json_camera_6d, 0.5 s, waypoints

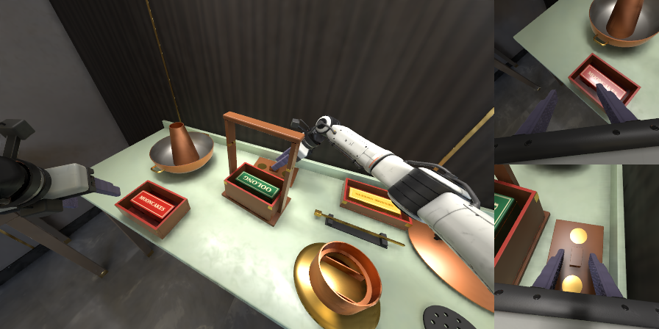R 133 -5 727, -51 46 72, 45 -57 69, 50. L -380 81 410, -22 28 93, 92 -25 30, 80. Base. Head -6 40. Camera 522, 0 -76 -64
{"right": {"position": [0.133, -0.005, 0.727], "rotation": [-0.731, -0.676, -0.087, 0.449, -0.573, 0.686], "gripper": 0.050}, "left": {"position": [-0.380, 0.081, 0.410], "rotation": [-0.317, -0.926, 0.206, 0.921, -0.249, 0.298], "gripper": 0.080}, "base": [0.000, 0.000, 0.000], "head": [-0.098, 0.700]}

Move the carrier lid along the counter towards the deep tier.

{"right": {"position": [0.125, 0.010, 0.744], "rotation": [-0.731, -0.676, -0.088, 0.450, -0.575, 0.683], "gripper": 0.050}, "left": {"position": [-0.379, 0.080, 0.410], "rotation": [-0.317, -0.926, 0.206, 0.922, -0.249, 0.298], "gripper": 0.080}, "base": [0.000, 0.000, 0.000], "head": [-0.098, 0.700]}
